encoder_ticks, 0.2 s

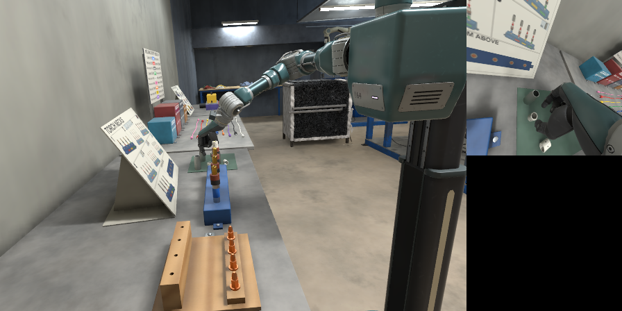R joints 84 82 -108 106 -139 53 -100, 497 -439 865, 1 0 -100, 83 -55 1, 16, tips 15 25 124, 16 69 126, 6 43 74, -10 40 66, -21 39 60. Torso joints 702. Base. Camera 471 667 1180, -6 -96 -29, -100 8 -5
3004,2982,815,3252,472,2650,914,16,15,25,124,16,69,126,6,43,74,-10,40,66,-21,39,60,702,0,0,2048

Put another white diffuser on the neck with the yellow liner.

2974,2965,805,3232,441,2622,951,16,15,25,124,15,68,126,6,44,74,-10,40,66,-21,39,60,702,0,0,2048
